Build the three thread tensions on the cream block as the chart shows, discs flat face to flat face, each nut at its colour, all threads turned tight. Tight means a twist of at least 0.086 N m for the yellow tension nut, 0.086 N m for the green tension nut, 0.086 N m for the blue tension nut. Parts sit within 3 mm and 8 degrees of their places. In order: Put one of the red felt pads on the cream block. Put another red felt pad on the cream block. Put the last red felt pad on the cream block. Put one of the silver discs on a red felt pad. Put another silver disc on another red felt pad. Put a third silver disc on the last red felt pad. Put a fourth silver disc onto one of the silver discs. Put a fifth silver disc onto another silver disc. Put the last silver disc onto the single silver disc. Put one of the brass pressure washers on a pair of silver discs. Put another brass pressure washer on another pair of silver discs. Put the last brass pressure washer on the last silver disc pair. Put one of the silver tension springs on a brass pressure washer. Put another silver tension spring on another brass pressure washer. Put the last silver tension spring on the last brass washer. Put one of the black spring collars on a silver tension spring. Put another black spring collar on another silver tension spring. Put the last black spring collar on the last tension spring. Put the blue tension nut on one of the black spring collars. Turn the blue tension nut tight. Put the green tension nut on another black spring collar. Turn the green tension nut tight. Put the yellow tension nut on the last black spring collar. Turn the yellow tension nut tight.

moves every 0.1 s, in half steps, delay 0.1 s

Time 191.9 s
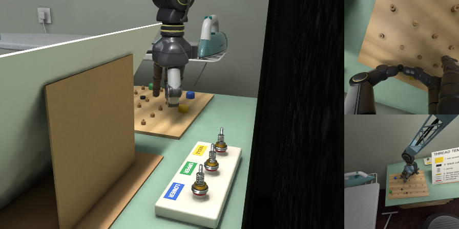C519 R500569459500600500488500599009t500480658i530606671m500512661r470615666e439410417

R534466473
R555472461
R568482451
R570488446500496500500
R560492439500494500500
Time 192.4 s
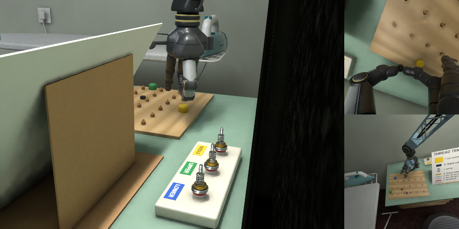C519 R510563451500600500488500599009t500480658i530606671m500512661r470615666e439411411

R548494432500496500500
R534492419500494500500
R522490407498492499500
R509492392498492499500
R498490383501490498500e474500427
